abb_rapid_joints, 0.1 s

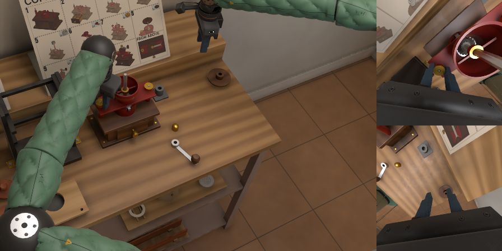R joints 119 6 -126 69 -50 74 147, 918 70 982, 0 0 -100, 98 -17 0, 36. L joints 108 58 -105 95 98 -89 -9, 817 424 934, 0 0 -100, -71 -71 0, 26. Torso joints 514. Camera -17 624 2065, 49 -30 -82, -36 -93 12
T_ROB_R: MoveAbsJ [119.4,6.4,-126.4,69.0,-49.9,73.9,147.3], vmax, fine, tool0;
T_ROB_R: g_MoveTo 36.0;
T_ROB_L: MoveAbsJ [107.6,57.7,-104.7,94.7,98.5,-89.2,-9.3], vmax, fine, tool0;
T_ROB_L: g_MoveTo 26.1;
Set_torso [514.0];

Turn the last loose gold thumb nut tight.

T_ROB_L: MoveAbsJ [107.0,57.8,-103.9,94.7,98.2,-89.4,-22.7], vmax, fine, tool0;
T_ROB_L: g_MoveTo 41.1;
